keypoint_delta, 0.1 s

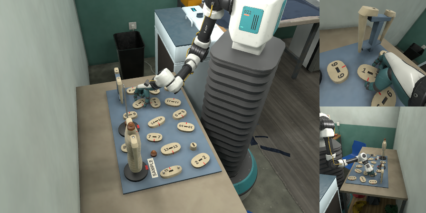R -106 952 1065, -24 94 -24, -72 0 70, 37, tips 15 11 124, 15 82 125, 7 43 73, -10 40 65, -21 39 59. Base. Camera 979, 0 68 73, 100 0 0

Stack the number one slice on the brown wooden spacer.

R500503499495499505505499496t500503500i500498500m500500501r500500500l500500500 B500500500
